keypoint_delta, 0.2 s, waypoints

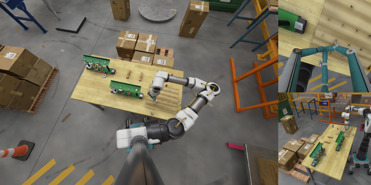R 128 926 306, -1 100 0, 93 1 -37, 0, tips 0 -4 200, 6 3 200, -4 4 201. Base. Camera 1047, 0 93 36, 100 0 0

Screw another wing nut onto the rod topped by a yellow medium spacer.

R530529487499500494502500511t500506498i494496498m507494496 B500500500
